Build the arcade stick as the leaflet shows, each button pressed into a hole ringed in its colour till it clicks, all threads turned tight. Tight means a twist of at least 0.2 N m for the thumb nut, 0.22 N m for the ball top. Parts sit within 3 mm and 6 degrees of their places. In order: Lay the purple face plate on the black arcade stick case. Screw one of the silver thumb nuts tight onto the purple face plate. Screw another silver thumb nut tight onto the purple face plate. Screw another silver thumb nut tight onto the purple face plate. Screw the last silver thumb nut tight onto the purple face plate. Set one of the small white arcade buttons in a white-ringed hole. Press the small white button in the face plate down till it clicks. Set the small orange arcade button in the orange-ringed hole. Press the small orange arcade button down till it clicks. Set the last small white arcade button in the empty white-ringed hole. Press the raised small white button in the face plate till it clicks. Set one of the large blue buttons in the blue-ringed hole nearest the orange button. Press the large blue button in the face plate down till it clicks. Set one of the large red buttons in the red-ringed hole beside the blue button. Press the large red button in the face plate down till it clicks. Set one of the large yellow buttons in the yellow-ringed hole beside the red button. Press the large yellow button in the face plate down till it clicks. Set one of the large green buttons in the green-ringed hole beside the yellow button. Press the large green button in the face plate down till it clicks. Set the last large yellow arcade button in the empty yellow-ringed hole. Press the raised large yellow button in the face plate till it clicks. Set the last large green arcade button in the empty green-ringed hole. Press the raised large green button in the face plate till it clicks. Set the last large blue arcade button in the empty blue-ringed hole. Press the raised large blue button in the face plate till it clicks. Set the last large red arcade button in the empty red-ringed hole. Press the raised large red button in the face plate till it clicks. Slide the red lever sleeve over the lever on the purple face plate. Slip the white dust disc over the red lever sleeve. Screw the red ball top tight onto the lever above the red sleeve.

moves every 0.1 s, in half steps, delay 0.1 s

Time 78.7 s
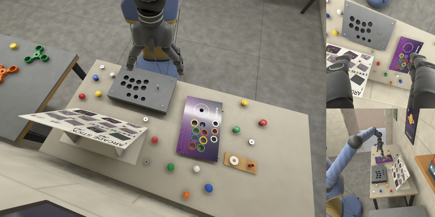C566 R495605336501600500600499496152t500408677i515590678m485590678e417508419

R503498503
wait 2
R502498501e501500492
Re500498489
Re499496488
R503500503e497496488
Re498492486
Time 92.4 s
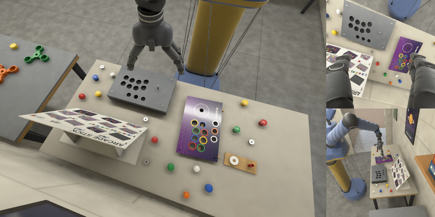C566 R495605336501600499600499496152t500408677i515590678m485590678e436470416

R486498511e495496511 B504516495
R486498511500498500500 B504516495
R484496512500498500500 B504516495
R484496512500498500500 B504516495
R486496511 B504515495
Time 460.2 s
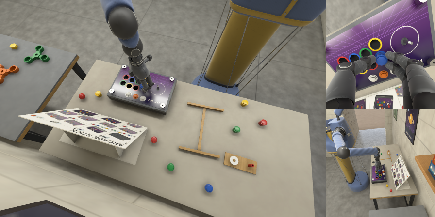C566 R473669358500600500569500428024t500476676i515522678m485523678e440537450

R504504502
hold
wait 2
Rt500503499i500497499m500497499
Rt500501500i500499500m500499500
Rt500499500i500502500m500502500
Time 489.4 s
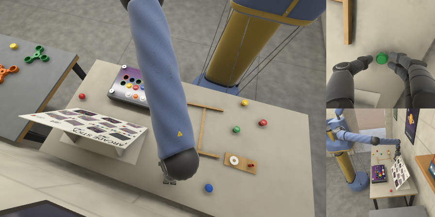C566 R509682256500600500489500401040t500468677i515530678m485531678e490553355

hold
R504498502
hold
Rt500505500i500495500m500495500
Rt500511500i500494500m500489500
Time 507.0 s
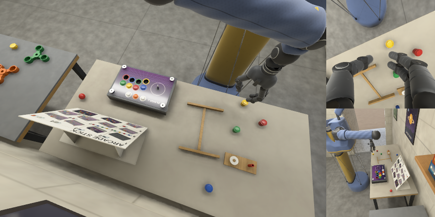C566 R607662338500600499573500432040t500468677i515531678m485531678e509539341

R534550498500484500500
R513542499500486500500
R506530501500490500500
R504518502
R504510502
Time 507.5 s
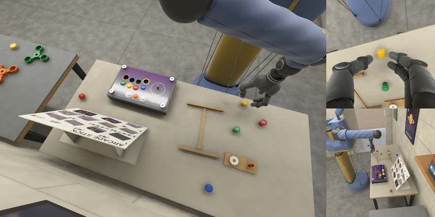C566 R613673338499600500581501441040t500468677i515531678m485531678e515546338

hold
hold
hold
R502506501
R503516503
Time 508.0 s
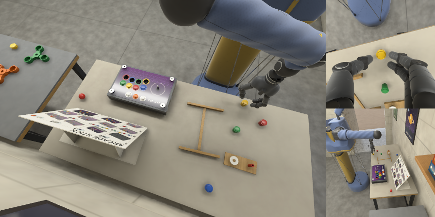C566 R613674338500600500581500441040t500468677i515531678m485531678e515547338

R505526504
R505530504
R503528503e495518502
R502520501
R502512501
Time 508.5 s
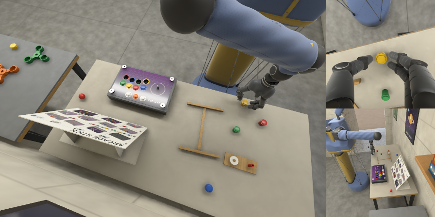C566 R613682338499600500581500441040t500468677i515531678m485531678e516552337

hold
R502500501
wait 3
Rt500508500i500491500m500491500
Rt500501500i500499500m500498500
Rt500504499i500496499m500496499
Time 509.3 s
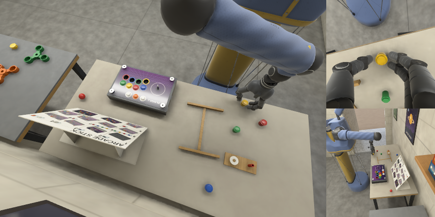C566 R613683338500600500581500441032t500472677i515527678m485527678e516552338

Rt500505500i500494500m500494500
Rt500504500i500495500m500495500
Rt500504500i500496500m500495500
Rt500501499i500499499m500499499
Rt500504499i500497499m500497499
Rt500507497i500495498m500495498
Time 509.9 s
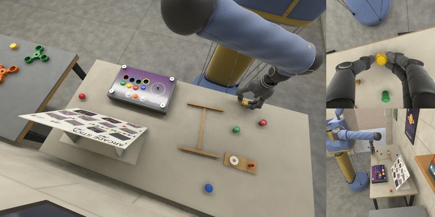C566 R613683338500600500581500441026t500474676i515523678m485523678e516552338

Rt500508497
R504492502500498500500i500494498m500494498
R504482502t500507498
R499462502500496500500
R495440502500494500500
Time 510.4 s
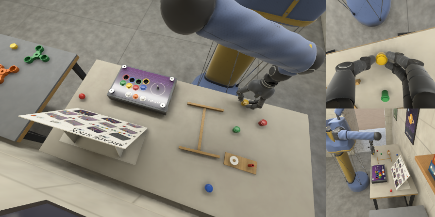C566 R614680338500600500581500442024t500476676i515523678m485523678e516550338

R482422505500494500500
R465410509500494500500e456426524
R443416514502492501500e435426539
R420428517502490501500e418434555
R401450521502490501500e397452572
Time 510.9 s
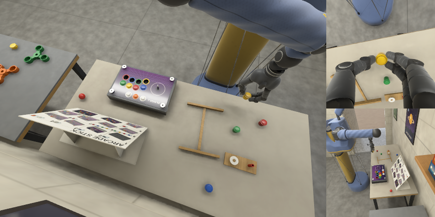C566 R604660340500600499585500448024t500476676i515523678m485523678e502532346

R386474524502490501500e389470586
R379488525502488501500e386484598
R379494527502488501500e386492609
R380496528500488500500e397494614
R380498528499488502500e400494620
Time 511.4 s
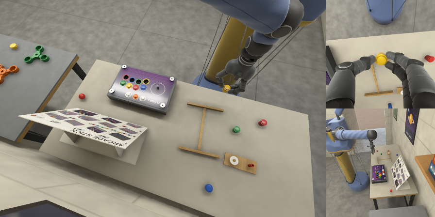C566 R572655347501600500590499457024t500476676i515523678m485523678e473527372

R379498527501488503500e410494622
R379498527502486501500e415496631
R379498527502486501500e423498634
R379498527499488502500e433504634
R379496525499488502500e442502634
